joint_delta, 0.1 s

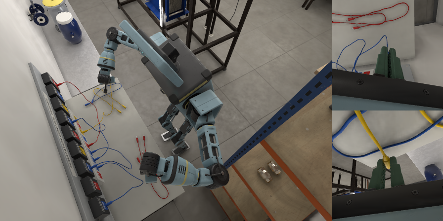R joints 103 69 -116 110 62 -89 160, 356 -487 818, -18 -48 -86, 93 -36 0, 11. L joints 114 69 -66 109 100 -112 18, 428 381 1139, 6 -3 -100, 42 91 0, 3. Torso joints 454. Base. Camera 452 580 2128, -24 -41 -88, -86 51 -1

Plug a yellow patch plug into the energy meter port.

R552488507573504442490489 L500500500500500500500503 B500500500
